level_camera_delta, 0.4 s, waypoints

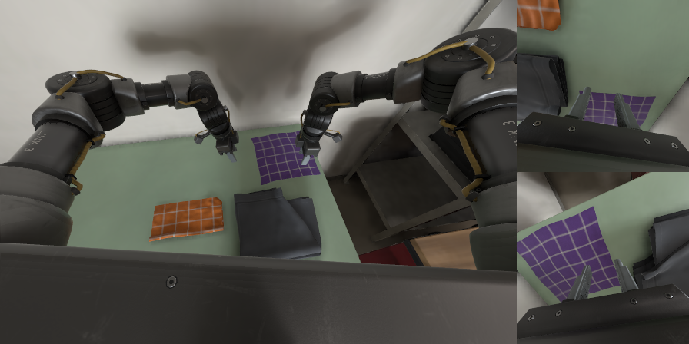R 177 574 429, -1 100 1, 3 1 -100, 42. L -99 574 442, 19 98 2, -4 -2 100, 42. Base. Head 3 58. Camera 1517, 0 85 53, 100 0 0

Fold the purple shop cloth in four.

R555500599499486499508 L600499549499487491508 B500500500 E499500
